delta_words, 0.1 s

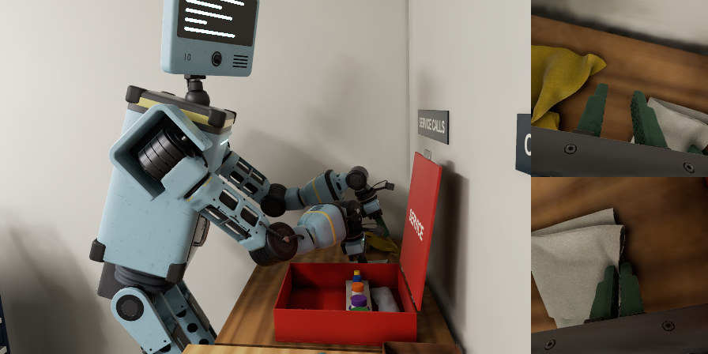R 280 507 1220, 30 95 8, -28 17 -94, 5. L 381 429 1361, 41 91 -7, -19 1 -98, 28. Base. Camera 1285, -1 16 99, 100 6 0

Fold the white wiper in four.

R right 1 down 3 tipaway 0 open 1 L right 0 B500500500
